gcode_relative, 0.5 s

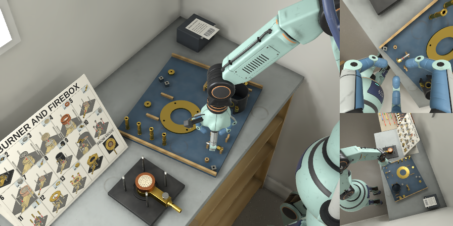R 331 204 130, 1 1 -100, 53 -85 0, 43, tips 0 -29 133, 25 15 133, -26 15 132. Base. Camera -48 901 1229, 39 -49 -78, -79 -61 0

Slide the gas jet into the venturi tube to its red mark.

G91 G1 X-4.5 Y-46.9 Z-58.8 A0.1 B0.2 C-18.7 S42.9
